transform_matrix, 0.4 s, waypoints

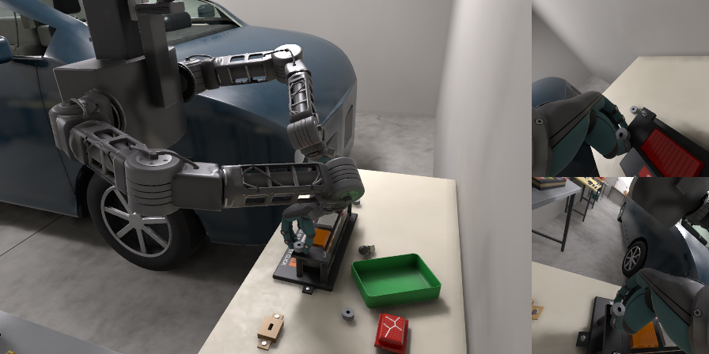R 541 -167 963, 2 0 -100, -92 39 -1, 18, tips 15 29 124, 24 64 125, 6 61 125, -10 43 56. L 541 132 966, 0 0 -100, -33 -94 0, 18, tips 15 -28 124, 24 -60 125, 6 -62 125, -10 -44 55. Base. Camera 770 -866 1517, -36 82 -45, 93 37 -6
right matrix: -0.391 -0.920 0.016 0.541 -0.920 0.391 0.002 -0.167 -0.008 -0.014 -1.000 0.963; gripper: 0.018; thumb: 0.015 0.029 0.124; index: 0.024 0.064 0.125; middle: 0.006 0.061 0.125; ring: -0.010 0.043 0.056
left matrix: 0.945 -0.328 -0.003 0.541 -0.328 -0.945 0.004 0.132 -0.004 -0.003 -1.000 0.966; gripper: 0.018; thumb: 0.015 -0.028 0.124; index: 0.024 -0.060 0.125; middle: 0.006 -0.062 0.125; ring: -0.010 -0.044 0.055
base: 0.000 0.000 0.000

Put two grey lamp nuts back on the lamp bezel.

right matrix: -0.943 -0.333 0.014 0.540 -0.333 0.943 -0.003 -0.170 -0.013 -0.008 -1.000 0.960; gripper: 0.003; thumb: 0.017 0.044 0.120; index: 0.022 0.055 0.122; middle: 0.006 0.055 0.122
left matrix: 0.398 -0.917 -0.004 0.541 -0.917 -0.398 0.004 0.132 -0.005 0.002 -1.000 0.965; gripper: 0.003; thumb: 0.016 -0.042 0.120; index: 0.023 -0.054 0.123; middle: 0.006 -0.054 0.122
